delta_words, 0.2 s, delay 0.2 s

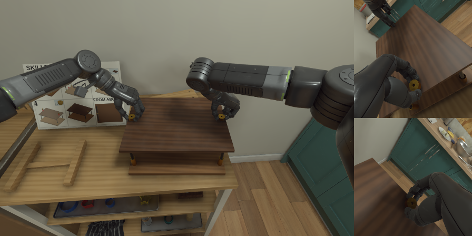R 164 433 460, 0 100 0, 97 0 26, 17, tips 15 31 124, 24 63 126, 6 64 124, -10 43 56, -22 42 51. L -169 434 457, 0 100 0, -100 0 3, 17, tips 15 -31 124, 24 -63 125, 6 -64 125, -10 -43 56, -22 -41 51. Base. Head 0 44. Camera 1127, 0 69 72, 100 0 0

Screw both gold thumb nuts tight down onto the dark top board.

R away 1 ccw 15 open 3t500498500i500502500m500502500r500500500l500500500 L away 1 ccw 11 open 3t500501500i500499500m500499500r499500499l500500500 B500500500
